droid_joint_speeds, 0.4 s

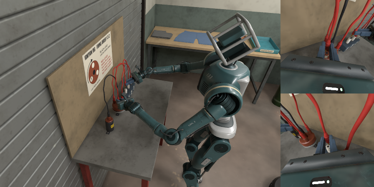R joints 49 34 -51 69 -83 24 -45, 690 -162 144, 73 61 -32, 64 -77 1, 14. L joints 45 24 -46 76 -119 25 -17, 673 63 149, 73 -61 -31, -64 -77 0, 14. Torso joints 477. Base. Camera 274 1080 1012, 19 -78 -60, -97 -25 2

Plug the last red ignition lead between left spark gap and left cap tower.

[0.01, 0.01, 0.00, 0.00, 0.00, 0.01, 0.01, 1.00, 0.00, 0.00, 0.00, 0.00, 0.00, 0.00, 0.00, 1.00, 0.000, 0.000, 0.000, 0.000]
